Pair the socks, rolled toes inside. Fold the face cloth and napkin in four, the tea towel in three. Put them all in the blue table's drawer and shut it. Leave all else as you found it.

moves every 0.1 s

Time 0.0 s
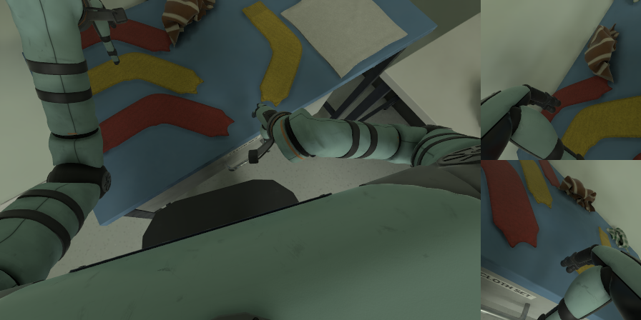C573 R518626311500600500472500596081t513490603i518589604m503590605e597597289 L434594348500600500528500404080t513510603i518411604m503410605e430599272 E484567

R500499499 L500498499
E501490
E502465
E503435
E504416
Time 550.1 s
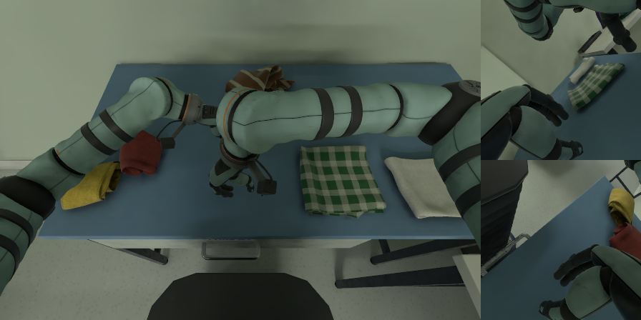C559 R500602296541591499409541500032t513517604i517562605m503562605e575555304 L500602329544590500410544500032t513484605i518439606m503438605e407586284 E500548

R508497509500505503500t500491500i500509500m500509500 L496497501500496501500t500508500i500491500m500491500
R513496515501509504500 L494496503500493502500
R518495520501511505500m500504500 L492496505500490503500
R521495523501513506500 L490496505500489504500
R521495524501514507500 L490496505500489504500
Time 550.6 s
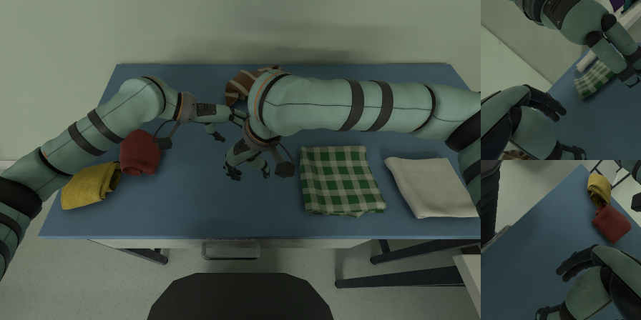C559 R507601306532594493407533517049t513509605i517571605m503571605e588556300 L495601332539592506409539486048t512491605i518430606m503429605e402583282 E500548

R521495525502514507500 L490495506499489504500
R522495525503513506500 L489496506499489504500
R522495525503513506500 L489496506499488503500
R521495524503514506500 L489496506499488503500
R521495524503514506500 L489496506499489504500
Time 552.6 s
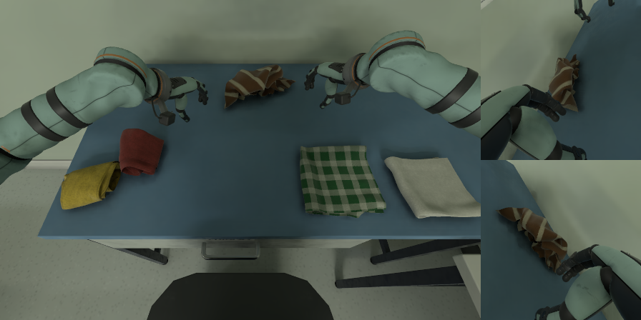C559 R548593356494599512458486590050t513508605i517571605m503571605e614560280 L473596347508599511443514419049t512491605i518430606m503429605e394570284 E500548

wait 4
R499498499
hold
R499498499
hold
hold
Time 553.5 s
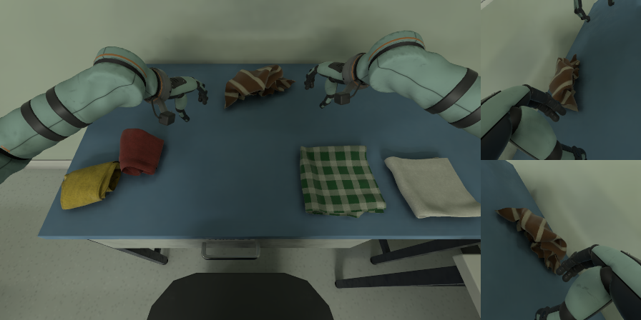C559 R547593356494599513458486590050t513508605i517571605m503571605e614560280 L473596347508599511443514419049t512491605i518430606m503429605e394570284 E500548

L501499502500502500500t500503500i500497500m500498500
L503499506500506500500t500505500i500495500m500496500
L506500511499509501500
L508500514499512501500
L509501516499514501500
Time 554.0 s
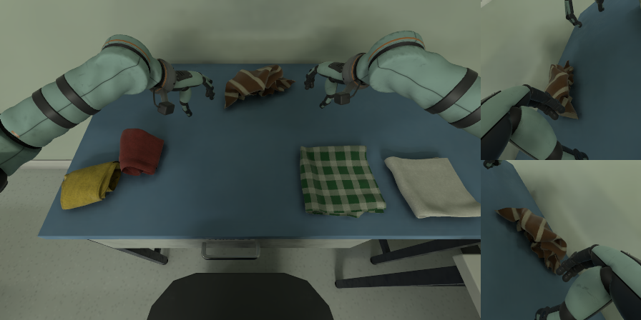C559 R547593356494599513458486590050t513508605i517571605m503571605e614560280 L475596352508599509432512427057t512496605i518425606m503426605e398569287 E500548

L509502517499515501500
L509503517499515502500
L509504516499514502500
L510505515499514502500
L509505515500514502500
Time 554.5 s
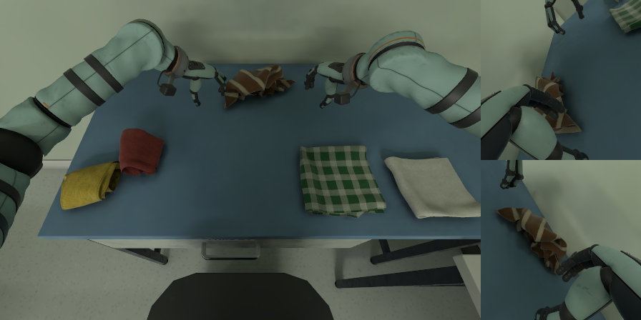C559 R547593356494599513458486590050t513508605i517571605m503571605e614560280 L481600362507600503413507452058t512496605i518425606m503425605e409568295 E500548

L509505515500515502500
L509506514500515502500
L510508513500514502500
L510509512500514503500
L509510511500514503500
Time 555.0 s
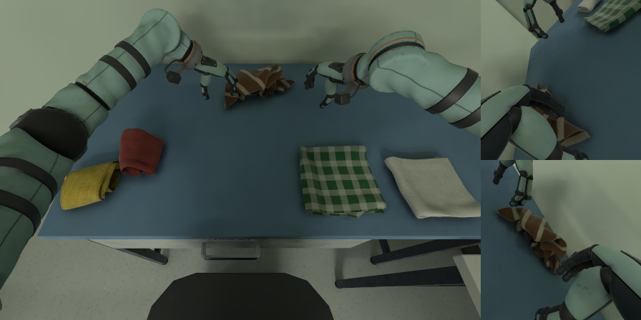C559 R547593356494599513458486590050t513508605i517571605m503571605e614560280 L486604369504600500403504476058t512496605i518425606m503425605e427565302 E500548

L509511510500513503500
L507510507501509503500
L504507502501506502500
hold
L499499498
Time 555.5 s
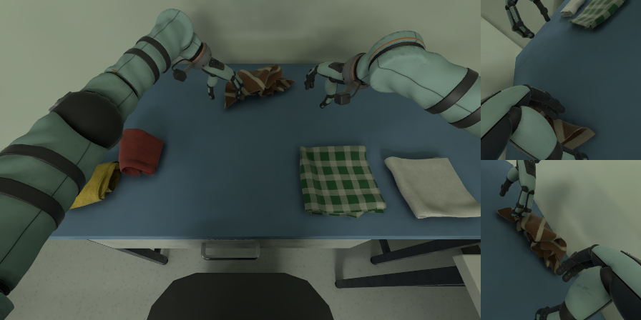C559 R547593356494599513458486590050t513508605i517571605m503571605e614560279 L489609373500600500400500492058t512496605i518425606m503425605e443560305 E500548

hold
hold
hold
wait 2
L498497496
hold
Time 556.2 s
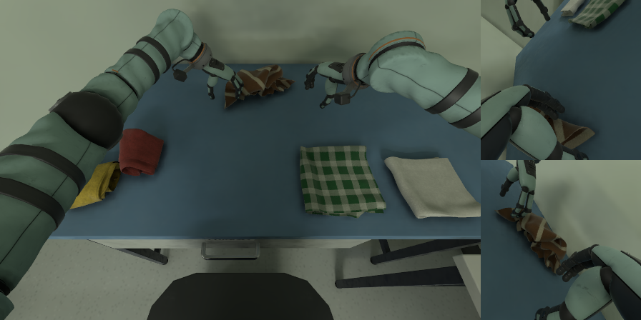C559 R547593356494599513458486590050t513508605i517571605m503571605e614560279 L489609373500600500400500492058t512496605i518425606m503425605e443560305 E500548

L498498496
hold
hold
L499500498
L499502498
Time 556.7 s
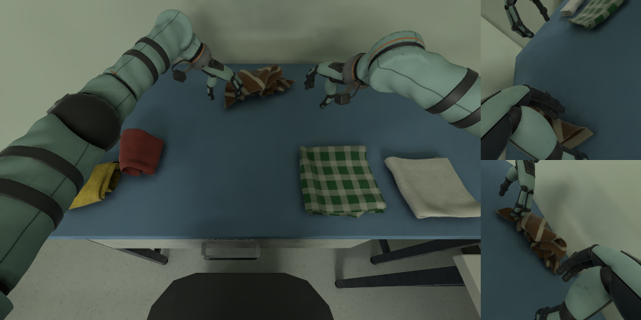C559 R547593356494599513458486590050t513508605i517571605m503571605e614560279 L489610373500600500400500491058t512496605i518425606m503425605e442561305 E500548

L499504497500498500500
L499507497500497500500
L499508498500497500500
L499508497500497500500
L499508497500497500500
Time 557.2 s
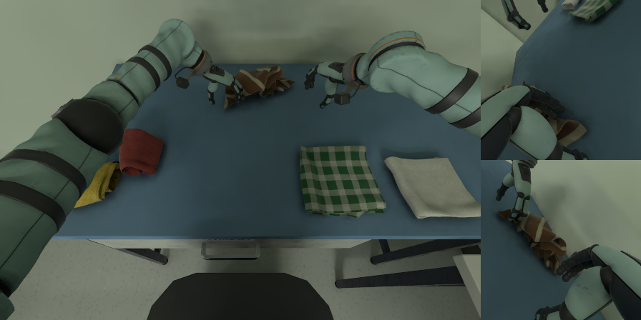C559 R547593356494599513458486590050t513508605i517571605m503571605e614560279 L489614373500600500401500487058t512496605i518425606m503425605e442563304 E500548

L499508497500497500500
L500505497
L499503498501499500500
hold
L499499497500499500500
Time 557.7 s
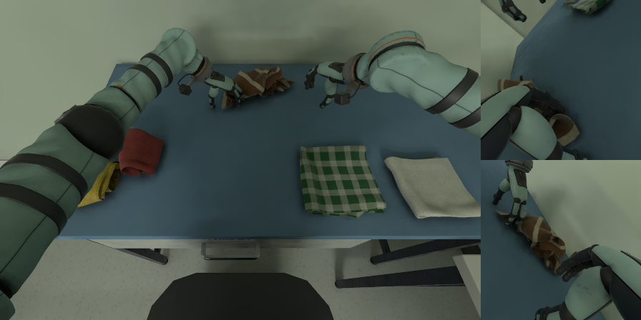C559 R547593356494599513458486590050t513508605i517571605m503571605e614560279 L489618373500600500401500484058t512496605i518425606m503425605e442565303 E500548

hold
hold
Lt500499500i500501500m500503500
Lt500497500i500503500m500505500
Lm500505500
Lt500497500i500503500m500505500
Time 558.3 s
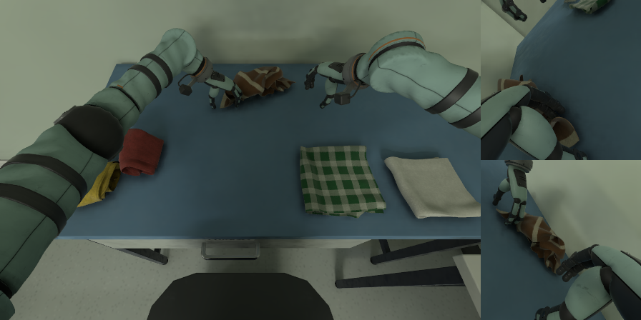C559 R547593356494599513458486590050t513508605i517571605m503571605e614560279 L489618373500600500401500483053t513494605i518427606m503429605e441566303 E500548

Lt500497500i500503500m500505500
Lt500497500i500503500m500505500
Lt500497500i500504500m500505500
Lt500497500i500504500m500505500
Lt500496500i500504500m500505500
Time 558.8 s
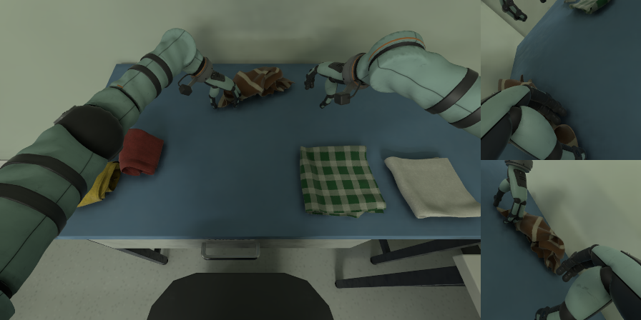C559 R547593356494599513458486590050t513508605i517571605m503571605e614560279 L489618373500600500401500483044t513491605i518432606m503436605e441566303 E500548

Li500505500m500505500
Lt500496500i500506500m500505500
Lt500495500i500506500m500505500
Li500507500m500505500
Lt500495500i500507500m500505500
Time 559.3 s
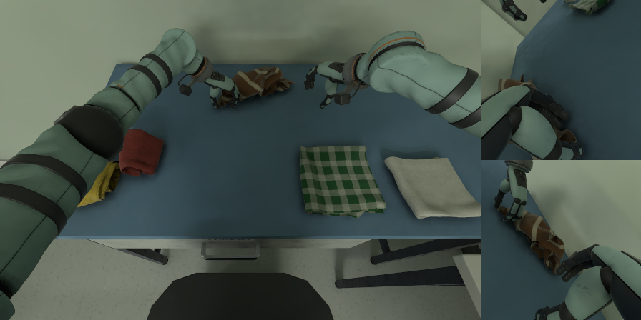C559 R547593356494599513458486590050t513508605i517571605m503571605e614560279 L489618373500600500401500483029t513484605i518441606m503444605e441566303 E500548

Lt500494500i500507500m500505500
Lt500494500i500507500m500505500
Lt500494500i500507500m500505500
Lt500494500i500507500m500505500
Lt500494500i500507500m500505500
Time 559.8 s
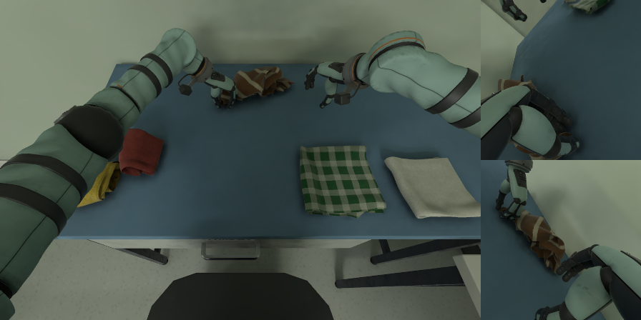C559 R547593356494599513458486590050t513508605i517571605m503571605e614560279 L489618373500600500401500483012t513476605i518451606m503452605e441566303 E500548

Lt500493500i500508499m500505500
Lt500493500i500508498m500506500
Lt500493500i500507498m500506500
Lt500493500m500506500
Lt500492499
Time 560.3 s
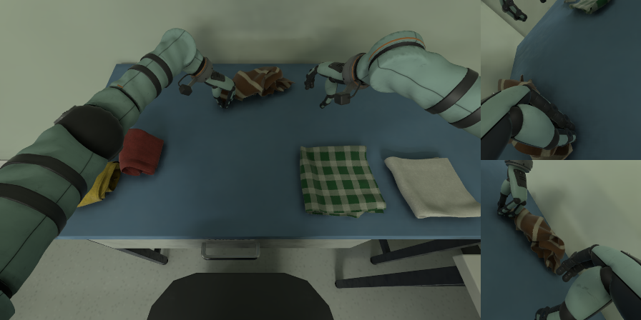C559 R547593356494599513458486590050t513508605i517571605m503571605e614560279 L489618373500600500401500483000t513468606i518460605m503460606e441566303 E500548

Lt500491499
Lt501490497i499506498m500503498
Lt502480492i498512494m501506496
Lt503470486i496518490m501509494
Lt504469485i497519489m501509494
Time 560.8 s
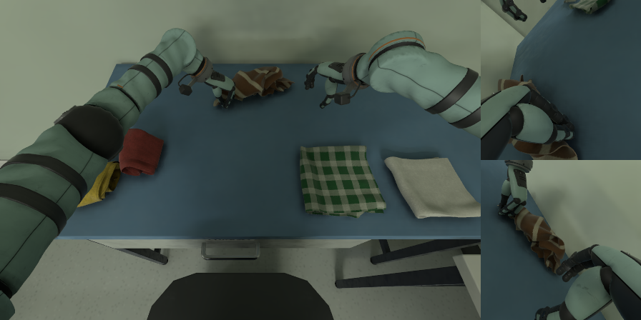C559 R547593356494599513458486590050t513508605i517571605m503571605e614560279 L489618373500600500401500483000t511463605i517460605m504462605e441566303 E500548

hold
Li497518490
hold
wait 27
L499495497500500499500
L498490496501500497500
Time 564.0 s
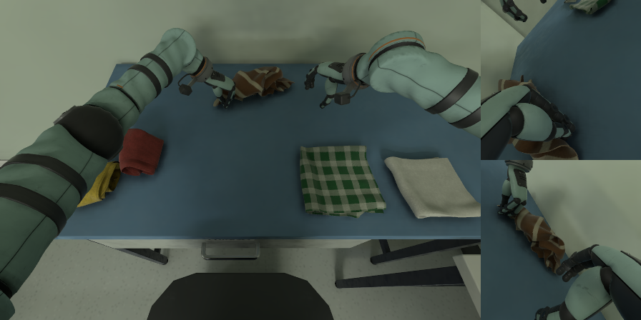C559 R547593356494599513458486590050t513508605i517571605m503571605e614560279 L489617373500600500401500483000t511460604i518461604m504462605e441566303 E500548

L495485495501499495500
L493480495501499494500
L491478494501499494500
L490478492501498493500
L489479492501498493500
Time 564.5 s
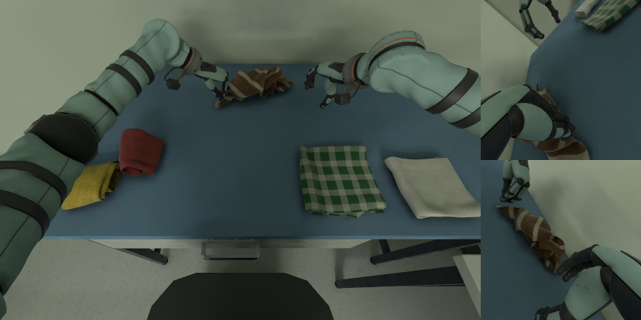C559 R547593356494599513458486590050t513508605i517571605m503571605e614560279 L486608371511599503402511481000t511460604i518461604m504462605e428569301 E500548

L488480492501497494500
L487481491501497494500t501503500i500498501m499497500
L485483491501497494500i501497501m499496501
L484484491501497495500t500503500
L483485491501497495500t500501499
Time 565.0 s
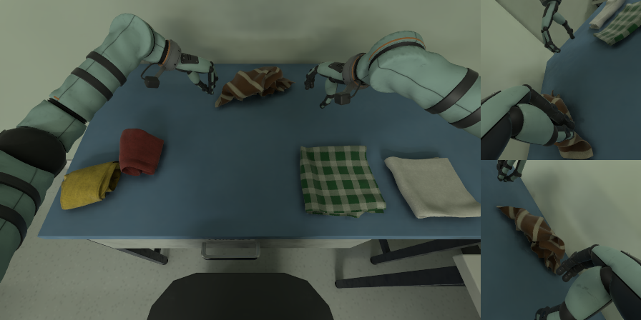C559 R547593356494599513458486590050t513508605i517571605m503571605e614560280 L480599367520598506405521476000t512464605i519458606m503459605e415571296 E500548

L482486491501497495500i500499500
L482487490500496496500t500498499i500499500
L482488490500496496500t500496499i499500500m500501499e481498490
L484489491501497496500t501496499i500499500
L487491493501498498500
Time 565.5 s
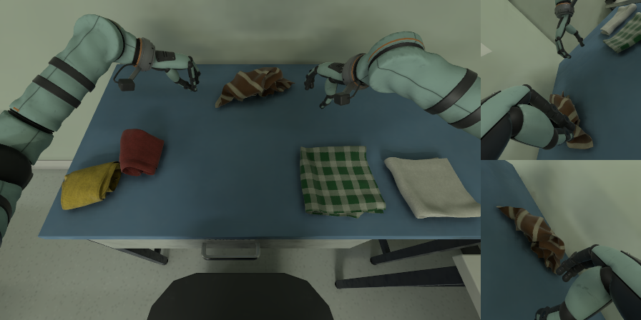C559 R547593356494599513458486590050t513508605i517571605m503571605e614560280 L470592362528596510409530469000t511465604i518459605m503458606e403572290 E500548

L491494495500498499500t501496499i501500500
L496497497t501497499
hold
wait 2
Lt501497499
L500498500
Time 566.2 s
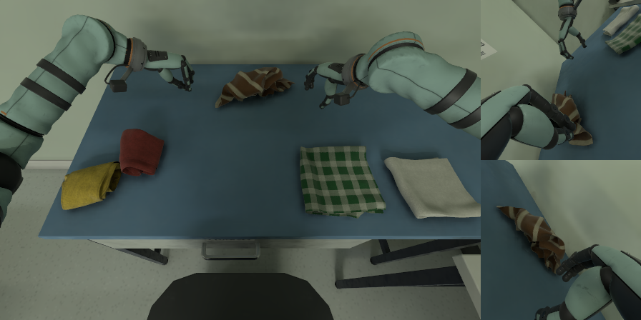C559 R547593356494599513458486590050t513508605i517571605m503571605e614560280 L467591361529595510410530468000t511465604i519459605m503458605e401572288 E500548

L501499501
L501499500
hold
Li499500500
hold
hold
Lt501496499
Lm500502500
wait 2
Lt501497499i500501500
Lm501501499
hold
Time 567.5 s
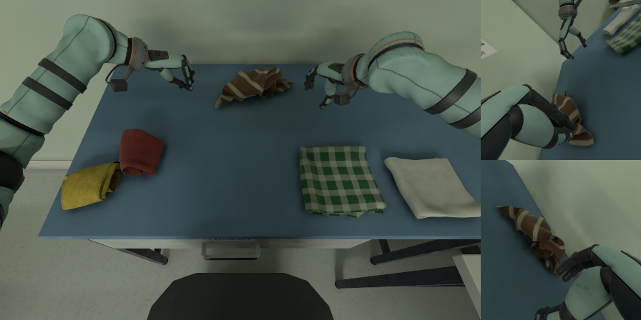C559 R547593356494599513458486590050t513508605i517571605m503571605e614560280 L467591362529595510410530468000t511464604i519458605m503458606e401572289 E500548

hold
Lt501496499i500502499m500502499
hold
Lt501495499
hold
Lt501496499
Lt501497499
hold
hold
hold
hold
hold
hold
hold
hold
hold
hold
hold
hold
hold
hold
Lt501496499
hold
hold
Lt501497499
hold
hold
hold
hold
hold
hold
hold
hold
hold
hold
hold
Lt501496499
hold
hold
Lt501497499
hold
hold
hold
hold
hold
hold
hold
hold
hold
hold
hold
hold
hold
hold
hold
hold
hold
hold
hold
hold
Lt501496499
hold
hold
Lt501497499
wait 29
Lt501496499
hold
hold
Lt501497499i499502500
hold
Lm500501499
hold
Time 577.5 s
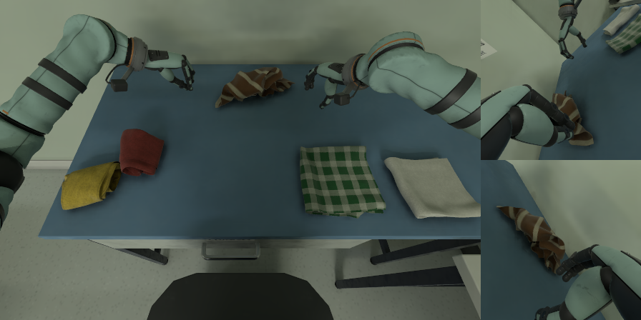C559 R547593356494599513458486590050t513508605i517571605m503571605e614560280 L467591362529595510410530468000t511464604i519458606m503458606e401572289 E500548

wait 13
L501499500t501499499i500501500m501500500
L504500501500501501500t501511501i502489502m500489501
L506502503499502503500t501527501i502474502m499475501
L508503504499502504500t501533500i500466500m500473500
L510503505499502505500i499475498
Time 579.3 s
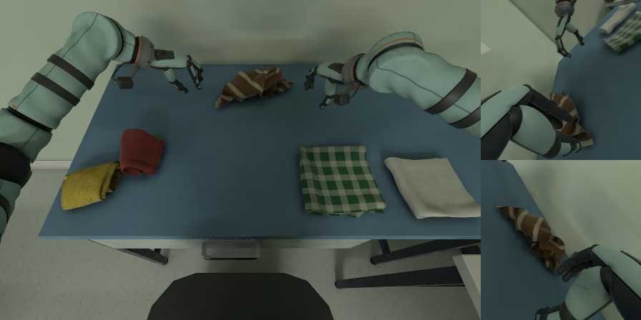C559 R547593356494599513458486590050t513508605i517571605m503571605e614560280 L470592363525596509409527470034t512485606i520438609m502437607e404570291 E500548

L510504505498502505500i498484497m501486499
L509504505499502504500i498492497
L509505505499502504500i499497498m500495499
L509505505499503505500
L509505505499503505500
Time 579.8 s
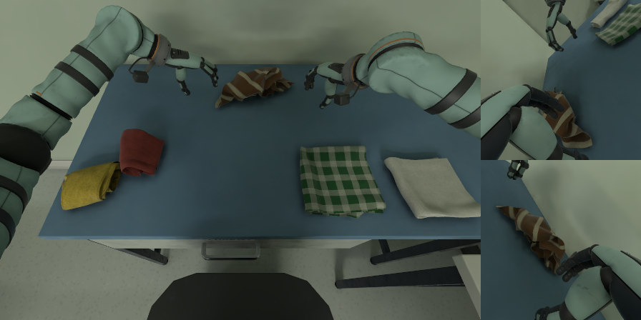C559 R547593356494599513458486590050t513508605i517571605m503571605e614560280 L475596367517598504405518474062t512498604i518423605m503423605e413568297 E500548

L508506505499502504500
L509505505500502504500
L509505505500502504500
L508506505499502504500
L508506505500503504500
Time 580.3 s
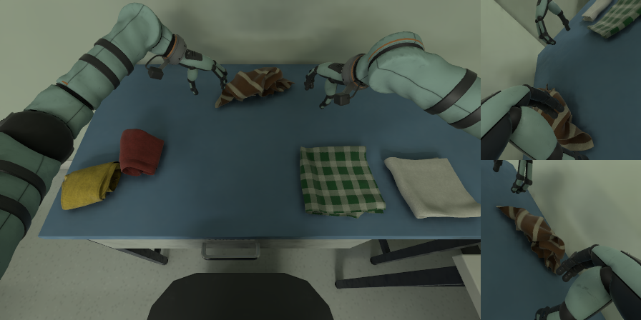C559 R547593356494599513458486590050t513508605i517571605m503571605e614560280 L479600370510599502403511477062t512498604i518423605m503423605e422565301 E500548

L507507504500503504500
L507507504500502503500
L507507504500502503500
L507507504500503503500
L506507503500503503500
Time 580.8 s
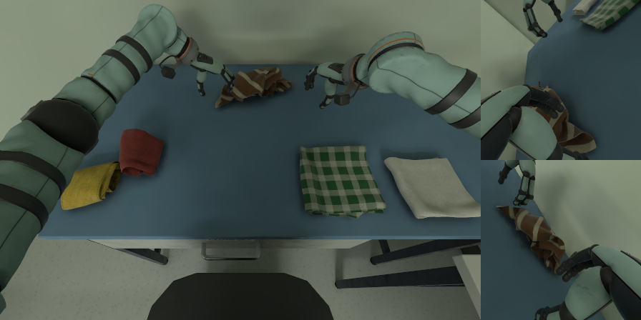C559 R547593356494599513458486590050t513508605i517571605m503571605e614560280 L483605373504600500402504482062t512498604i518423605m503423605e433562304 E500548

L506507503500502502500
L505507503500502502500
L503505501
L502502499501501501500
L500500498
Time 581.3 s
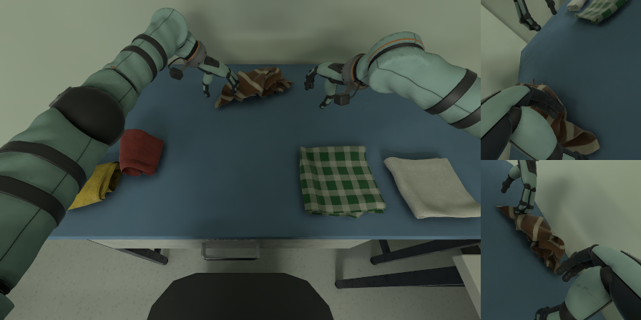C559 R547593356494599513458486590050t513508605i517571605m503571605e614560279 L486609376501600500401501486062t512498604i518423605m503423605e445558305 E500548

L499499497500500501500
L499498496
hold
hold
hold
hold
